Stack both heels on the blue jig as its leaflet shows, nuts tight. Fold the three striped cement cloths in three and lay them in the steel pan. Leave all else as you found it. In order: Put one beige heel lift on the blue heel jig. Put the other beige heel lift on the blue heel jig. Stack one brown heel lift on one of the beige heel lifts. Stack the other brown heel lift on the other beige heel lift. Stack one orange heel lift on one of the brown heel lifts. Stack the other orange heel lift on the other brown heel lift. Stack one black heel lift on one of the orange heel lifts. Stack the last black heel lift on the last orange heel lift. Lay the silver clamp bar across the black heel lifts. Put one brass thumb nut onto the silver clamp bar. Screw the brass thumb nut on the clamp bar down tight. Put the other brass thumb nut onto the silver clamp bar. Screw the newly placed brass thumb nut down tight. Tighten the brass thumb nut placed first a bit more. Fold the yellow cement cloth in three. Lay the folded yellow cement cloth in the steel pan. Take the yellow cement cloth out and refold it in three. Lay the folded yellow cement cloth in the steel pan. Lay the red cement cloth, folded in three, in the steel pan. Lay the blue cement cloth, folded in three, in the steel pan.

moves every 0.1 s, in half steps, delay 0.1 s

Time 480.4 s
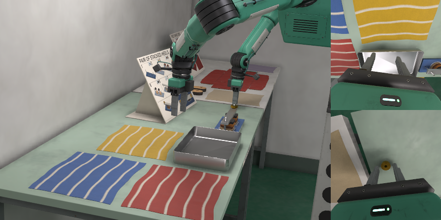C515 R599650835500600500477500403041e649524871 L522617675500600500546500589061e539522592

R503514500
R501506499
R501502499
hold
hold
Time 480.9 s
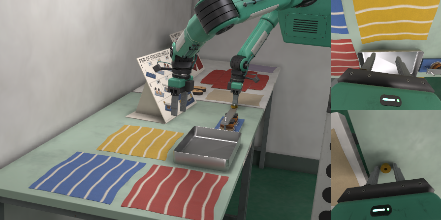C515 R599653835500600500477500403041e649526871 L522617675500600500546500589061e539522592

hold
R501498499501500501471
hold
hold
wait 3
R503488500
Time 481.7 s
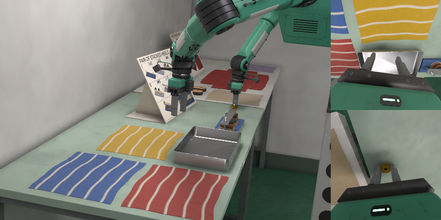C515 R599653835499600500477500403027e649526871 L522617675500600500546500589061e539522592

R501474499
R501456496
R500440489500498500500
R496432472499494499500
R492432454499492499500
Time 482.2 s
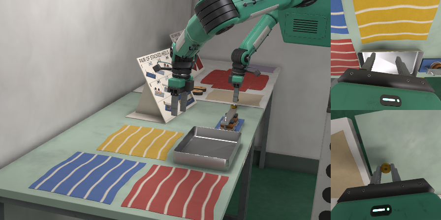C515 R599640833499600500479500402027e653520873 L522617675500600500546500589061e539522592

R487436435501488499500
R484440421501486499500
R482448414499484499500e447496494
R481456410499482499500
R480472407500482500500
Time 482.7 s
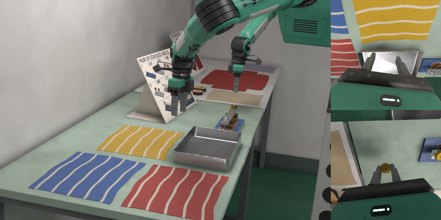C515 R594625813500600500492500400027e644518872 L522617675500600500546500589061e539523592

R479484403500482500500
R477494399499482499500
R476496397499482499500
R477498396500482500500e398530453
R476498397499480501500
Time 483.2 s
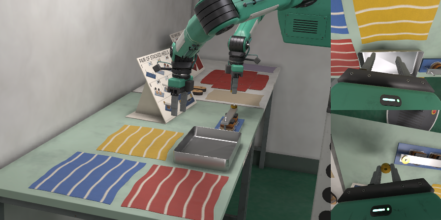C515 R588623786501600500509500400027e620526863 L522617675500600500546500589061e539522592

R477498399499480501500
R477498399500482500500
R477500399500482500500
R477500399500480500500
R477498399499480501500
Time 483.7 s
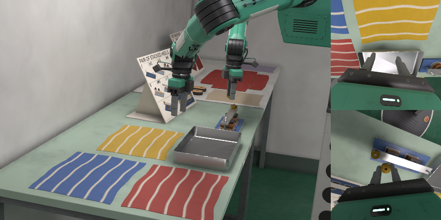C515 R582624762501600500525500403027e600533849 L522617674500600500546500589061e539522592

R477498399497482500500
R477498402499482499500
R477498402500482500500
R479502409499484501500
R482506417499486501500
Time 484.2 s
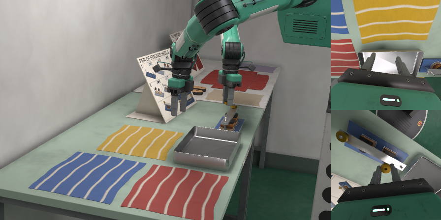C515 R574624732501600500542500409027e579540821 L522618674500600500546500589061e539522592

R487510432
R491512448500496500500
R493510466
R495508482
hold
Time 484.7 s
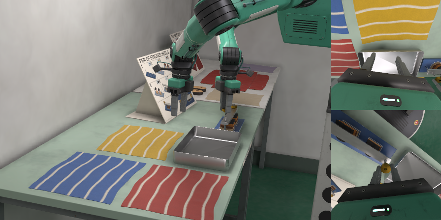C515 R571627720501600500546500411027e575543810 L522618674500600500546500589061e539523592

R504500498
hold
R503498500
hold
R503500503
R504504504
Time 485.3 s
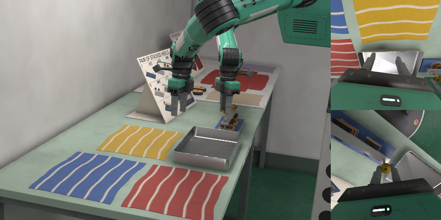C515 R571627719501600500546500411027e575543809 L522618674500600500546500589061e539522592

R507508507
R509510508
R510510507
R509508505
R504506504
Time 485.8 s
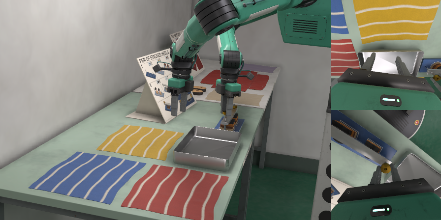C515 R573630721501600500546499411027e576545810 L522618674500600500546500589061e539522592

R503506503
R501506501
R501506501
R503506500
R503506500
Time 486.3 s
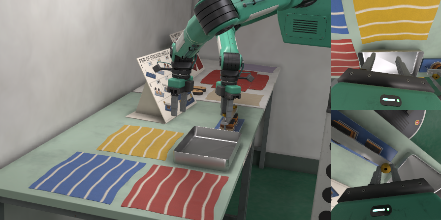C515 R573632721501600500546499411027e576545810 L522618674500600500546500589061e539522592

R501508501
R503508503
R504510501
R503508500
R503506500
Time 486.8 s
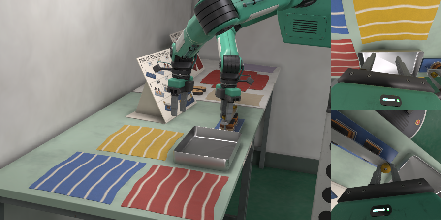C515 R573635721501600500546500411027e577547809 L522618674500600500546500589061e539523592

R503502500
hold
hold
R503504503500522500500
R503504503500548500500
R503504503500574500500
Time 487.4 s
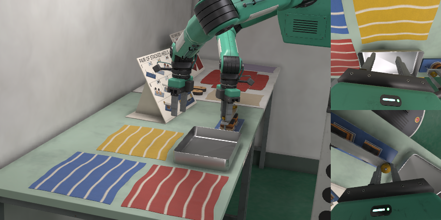C515 R573635721500600500531500405027e578549810 L522618674500600500546500589061e539523592

R503504503500594500500e540552510
R504504501500604500500
R504504501501608499500
R504506501501608499500
R506506503500606500500e550558500
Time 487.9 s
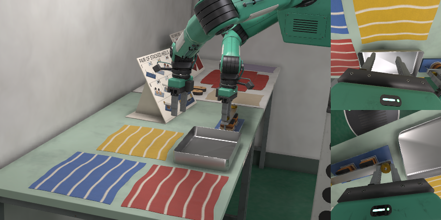C515 R573635721500600500443500418027e589562812 L522617675500600500546500589061e539522592

R506506503500608500500
R506506503501606499500
R506506503501606499500
R506506503501608499500e556554484
R506508503501608499500
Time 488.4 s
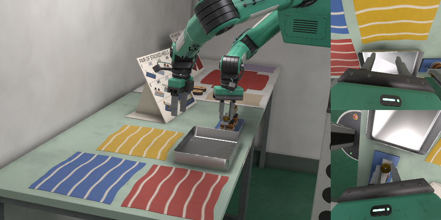C515 R573634721500600499400500502027e602576810 L522618674500600500546500589061e539522592

R506508503501608499500
R504508504501606499500e538532483
R504508504501608499500e518516490
R503508503501608499500e503502497
R503508503501608499500e503504497
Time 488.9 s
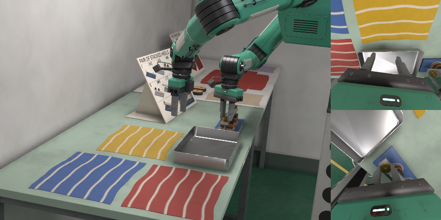C515 R573634721500600499438501579027e610583807 L522617674500600500546500589061e539523592

R502508504501606499500e507506496
R503508506501608499500e506504497
R503508506503610500500e499498499
R503508506503608500500e499500499
R502508507501606499500e497500500
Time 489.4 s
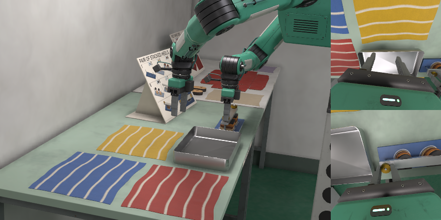C515 R573634720500600499531501595027e611583807 L522618674500600500546500589061e539522592

R502508507501608499500e503504497
R503508508504608498500e508506494
R503508508504608498500e526520484
R506508508503606497500
R506508508503604497500
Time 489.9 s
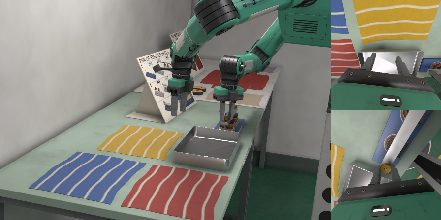C515 R572634720500600499598500518027e616588803 L522618674500600500546500589061e539523592

R507508510503586497500
R507508510503562497500
R507508510503534497500
hold
R507508510503504497500
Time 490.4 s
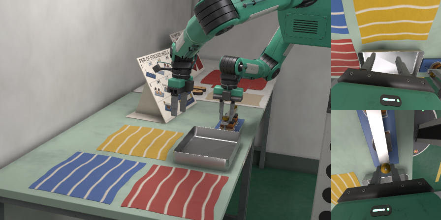C515 R572634720500600499596500471027e624593798 L522618674500600500546500589061e539523592

hold
hold
R506506508501500499515
hold
R504502504
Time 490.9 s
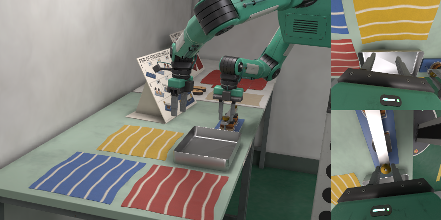C515 R572635721500600499595500470042e625593798 L522618675500600500546500589061e539523593

hold
hold
hold
hold
hold
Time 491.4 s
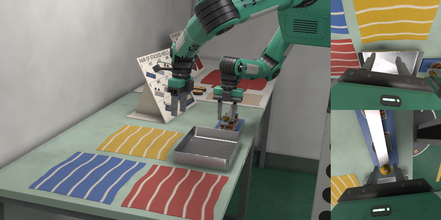C515 R572635721500600499595499470042e624593798 L522617674500600500546500589061e539522592

R503498503500478500500
R501498501500454500500
R500498500500426500500
R500498500500406500500
R501498501499396501500
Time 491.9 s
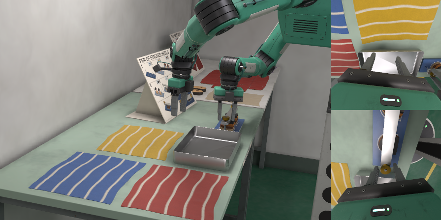C515 R572635720500600500599500511042e619589801 L522617674500600500546500589061e539522592

R501498501497396500500
R501498501499396499500e438450527
R500496500499396499500
R501496499500394500500
R503498500499394501500
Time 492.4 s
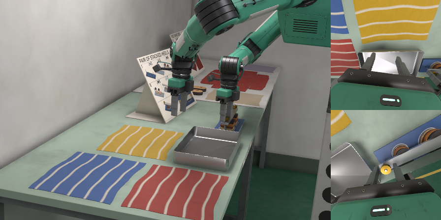C515 R572635721500600500537500593042e601575810 L522618674500600500546500589061e539522592

R501498501497396500500
R501496501499396499500
R501496499499396499500
R501498499500396500500e449444499
R501498499499394501500
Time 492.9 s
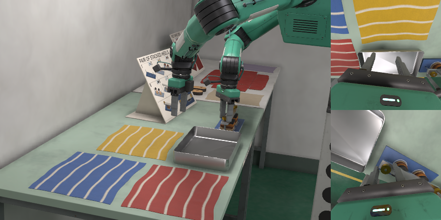C515 R572635721500600500444500583042e588561811 L522618674500600500546500589061e539522592

R503496500499394499500
R503496500499396499500
R500496500499396501500
R501498499499394501500
R503498500500394500500
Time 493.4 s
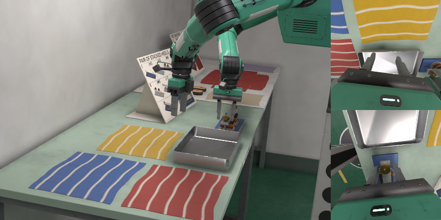C515 R572635720500600500400500500042e577548809 L522617674500600500546500589061e539522592

R503498500500394500500
R501496499500396500500e465444475
R501496499500394500500
R503498500500394500500
R503498500500396500500
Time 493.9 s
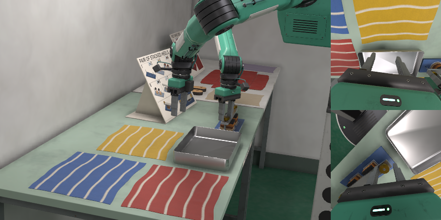C515 R572635720500600500437500422042e570536803 L522618674500600500546500589061e539522592

R501498501500394500500
R503498500500394500500e490478488
R503498500500398500500e500500500
R503498503500416500500e504508507
R501498501500440500500
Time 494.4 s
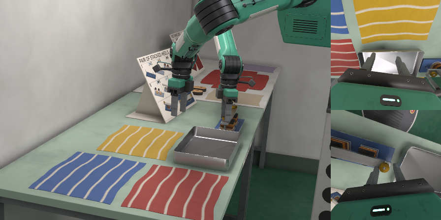C515 R572635721500600500533500406042e566529799 L522617674500600500546500589061e539522592

R503500500500468500500
hold
hold
hold
hold
hold
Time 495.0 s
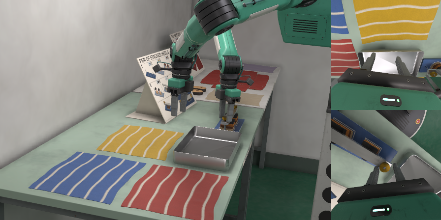C515 R572635721500600500546500411042e566528798 L522618674500600500546500589061e539522592

R503498503
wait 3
R501498501500500500470
hold
hold
R504498498
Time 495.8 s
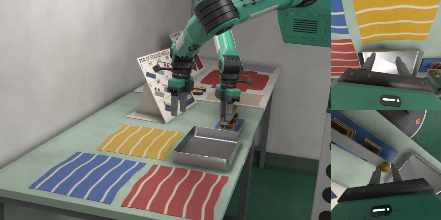C515 R572635721500600500546500411027e566528799 L522618674500600500546500589061e539522592

hold
hold
R504498498499522501500
R504498498500546500500
R504498498499574499500
R506498500499594499500
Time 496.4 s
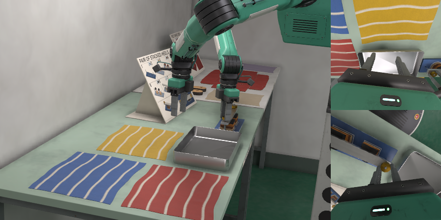C515 R572635721500600501531501405027e567530800 L522618674500600500546500589061e539522592

R506498497499604499500
R506500497499608499500
R506500497500608500500
R505500494500606500500
R505500494499606499500
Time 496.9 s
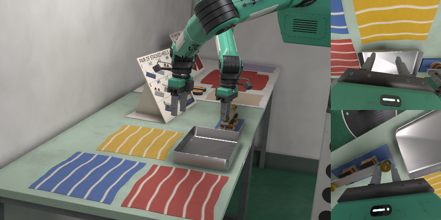C515 R572635722500600501442501418027e574542807 L522617675500600500546500589061e539522592

R505500494497606500500
R503500494497608500500
R503500494497606500500
R501502493499608501500e547562506
R500502494499606501500
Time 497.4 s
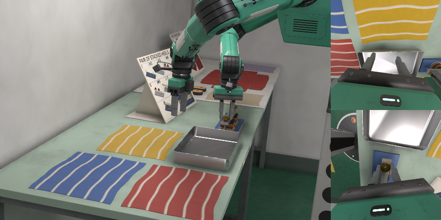C515 R573635722501600501400501502027e583555811 L522617675500600500546500589061e539522592

R500502494499606501500
R497502494499608501500
R497502497500608503500
R496502499500606503500
R496504499501606501500
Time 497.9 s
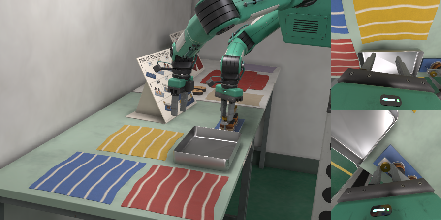C515 R574634721501600500455501589027e599573811 L522617674500600500546500589061e539522592

R496504502501608501500
R494504503501608501500
R496504504503608503500e542536482
R496504507503608503500e525522488
R496504507504606501500e507506496
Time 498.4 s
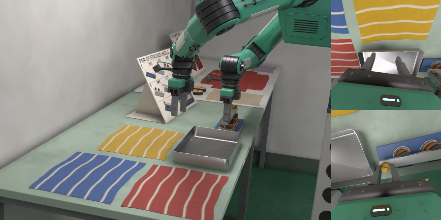C515 R573634720501600499549501587027e610583807 L522617674500600500546500589061e539523592

R497504509503608500500e501502499
R499504510503608500500e521516490
R500504511503608500500
R502506513504604498500
R505506513504586498500
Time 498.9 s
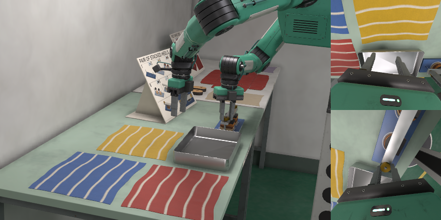C515 R572634719500600498600500508027e618589802 L522618674500600500546500589061e539523592

R506506514504562498500
R507506513504534498500
hold
hold
R507506513503502497515
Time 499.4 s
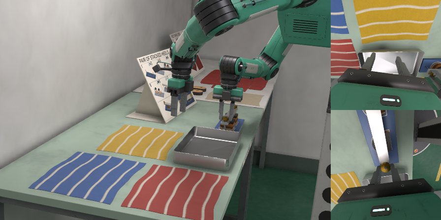C515 R572634719499600498596500470027e623592799 L522618674500600500546500589061e539523593

R507508513
hold
hold
R501498499
hold
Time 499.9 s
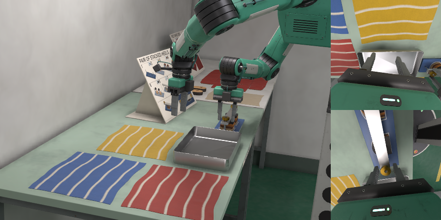C515 R573635721501600499595499470042e623592799 L522617675500600500547500589061e539523592

hold
hold
R503498503500478500500
R501498501500452500500
R500498500500426500500
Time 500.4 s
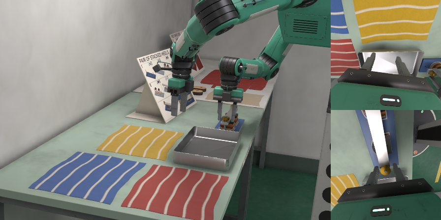C515 R573635721501600500597499476042e622591800 L522617674500600500546500589061e539523592

R500498500499406501500
R501498501499398501500
R501496501499396499500e439452530
R503496500499396499500
R501496499497394500500
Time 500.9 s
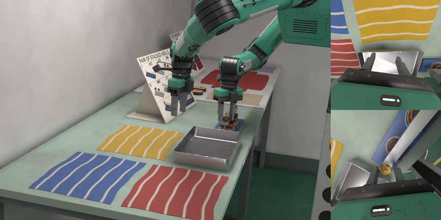C515 R573635721500600500583500556042e609582807 L522618674500600500546500589061e539523592

R501498499497394500500
R500496500500394500500
R501496501500394500500
R503498500497394500500e448444506
R501498499497394500500
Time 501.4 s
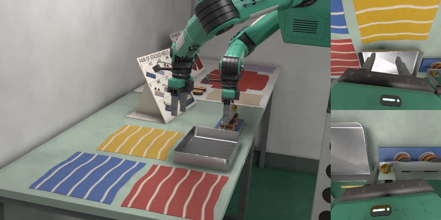C515 R573635721500600500489500599042e592566812 L522618674500600500546500589061e539522592

R500496500500396500500
R501496499500396500500
R503498500499396499500
R503498500499394499500
R500496500499394501500
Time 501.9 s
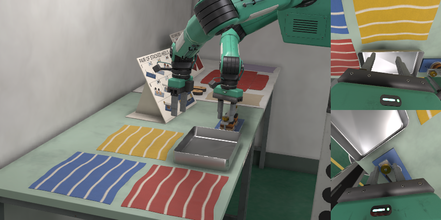C515 R573635721500600500417500555042e583555810 L522618674500600500546500589061e539522592

R500496500499394501500e460444484
R503498500500396500500
R503498500500394500500
R501498499499394499500
R501496499499394499500
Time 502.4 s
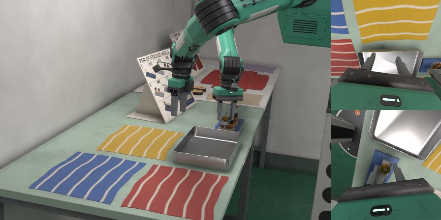C515 R573635721500600500408500461042e573541806 L522618674500600500546500589061e539523592

R503496500499396501500e472448471
R503498500499396501500
R503498500500396500500e485472478
R501498501500394500500e493486487
R503498500500398500500e500500500
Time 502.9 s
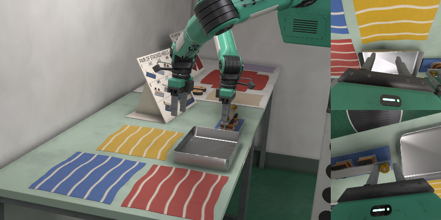C515 R573635721500600500491500400042e566528799 L522618674500600500546500589061e539522592

R501498501500416500500e500500500
R503498503500440500500
R503498500500468500500
hold
hold
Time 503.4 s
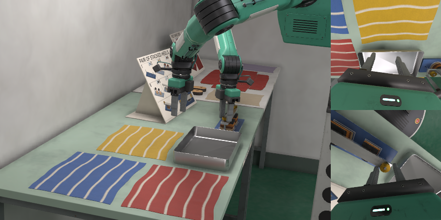C515 R573635721501600500546499411042e565527798 L522618674500600500546500589061e539522592

R503500503500500503500
hold
R501498501500500500500
hold
hold
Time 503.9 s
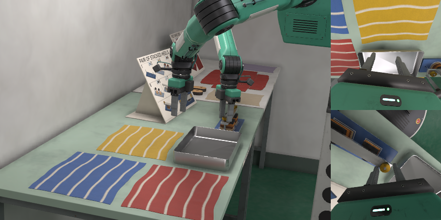C515 R573635721500600500546500411042e565527798 L522617674500600500546500589061e539522592

R504500501500500500470
hold
hold
hold
hold
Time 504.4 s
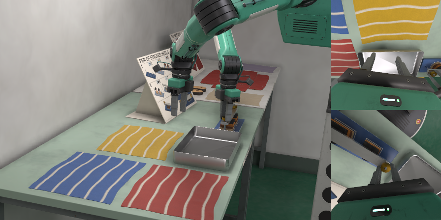C515 R572635721500600500546500411027e565527798 L522618675500600500546500589061e539522592

hold
R503498497499522501500
R503498497500548500500
R504498498500574500500
R504498498499594499500
R504498498499604499500
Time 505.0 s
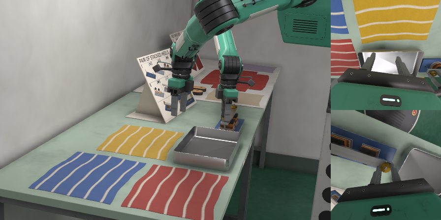C515 R572635721500600501516501401027e567531801 L522618674500600500546500589061e539522592

R506498497500608500500
R504498496500606500500
R504498496499606499500
R504500496497606500500
R504500496499608501500
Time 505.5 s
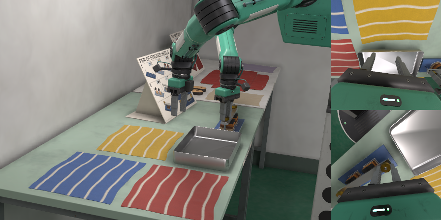C515 R572635722500600501428501431027e575544808 L522617675500600500546500589061e539522592

R503500494500606500500
R503500494497606500500
R501500496499608501500
R501500496499608501500
R500500497499608501500
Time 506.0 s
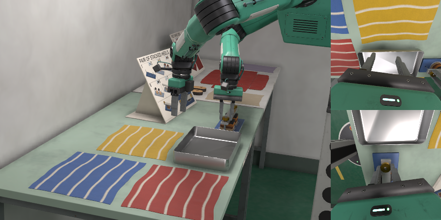C515 R573635722501600501405500531027e587560812 L522617674500600500546500589061e539522592

R500502497499606501500
R499502499499606501500
R499502499501608501500
R497502500501608501500
R499502501501608501500
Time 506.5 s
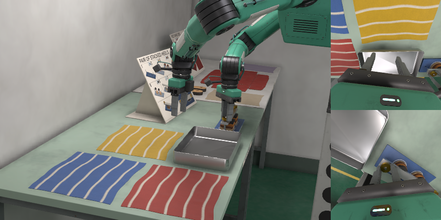C515 R573635721501600500464500593027e597571811 L522617674500600500546500589061e539522592

R497504503501608501500e560554480
R499504504501608501500
R497504506501606501500e535528483
R499504507503608500500e507506496
R499504507503608500500e499500499
